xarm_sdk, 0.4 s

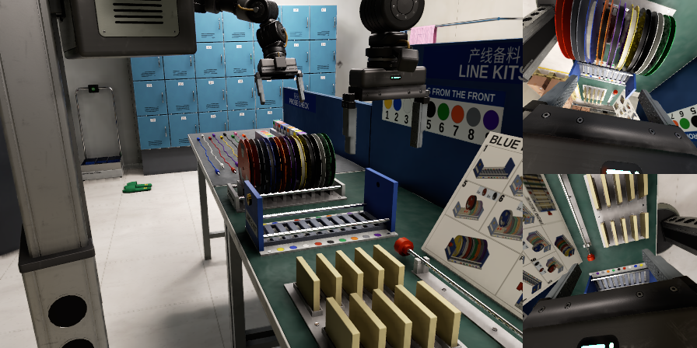R 387 -335 270, 0 0 -100, -97 24 0, 110. L 523 215 292, -12 -48 -87, 97 -24 0, 110. Base. Camera -98 -819 413, 45 85 -28, 88 -47 -3
right.set_servo_cartesian([386.6, -334.9, 270.2, -179.8, 0.0, -103.9])
right.set_gripper_position(850)
left.set_servo_cartesian([523.2, 215.3, 292.5, -179.9, 29.8, 76.2])
left.set_gripper_position(850)
base.move(0.0, 0.0, 0.0)

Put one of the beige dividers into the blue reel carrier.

right.set_servo_cartesian([390.2, -336.7, 255.3, -179.8, -0.1, -103.9])
right.set_gripper_position(541)
left.set_servo_cartesian([523.4, 215.4, 292.5, -180.0, 29.9, 76.2])
